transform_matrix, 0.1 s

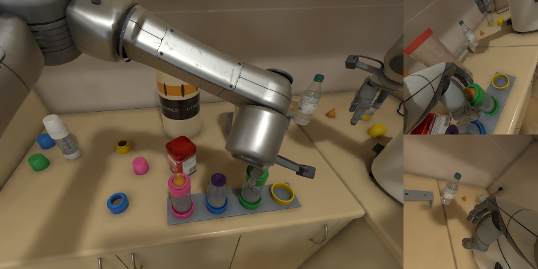R 514 -497 224, 0 0 -100, 70 -71 0, 45, tips 14 20 134, 26 81 136, 7 82 135, -11 44 71. L 421 -195 139, -1 -1 -100, -85 52 0, 66, tips 12 -10 133, 26 -92 135, 7 -92 135, -11 -43 68. Base. Head -8 42. Camera 137 -15 546, 73 -10 -67, -14 -99 0
right matrix: 0.710 0.704 -0.002 0.514 0.704 -0.710 0.004 -0.497 0.002 -0.004 -1.000 0.224; gripper: 0.045; thumb: 0.014 0.020 0.134; index: 0.026 0.081 0.136; middle: 0.007 0.082 0.135; ring: -0.011 0.044 0.071
left matrix: -0.519 -0.855 -0.008 0.421 -0.855 0.519 -0.008 -0.195 0.011 0.003 -1.000 0.139; gripper: 0.066; thumb: 0.012 -0.010 0.133; index: 0.026 -0.092 0.135; middle: 0.007 -0.092 0.135; ring: -0.011 -0.043 0.068
base: 0.000 0.000 0.000
head: -0.137 0.734

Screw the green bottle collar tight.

right matrix: 0.710 0.704 -0.002 0.514 0.704 -0.710 0.004 -0.496 0.002 -0.004 -1.000 0.224; thumb: 0.013 0.020 0.134; index: 0.026 0.081 0.135; middle: 0.007 0.081 0.135
left matrix: -0.204 -0.979 0.002 0.421 -0.979 0.204 -0.001 -0.195 0.000 -0.002 -1.000 0.139; gripper: 0.065; thumb: 0.012 -0.011 0.133; middle: 0.007 -0.091 0.135; ring: -0.011 -0.043 0.070
head: -0.135 0.731
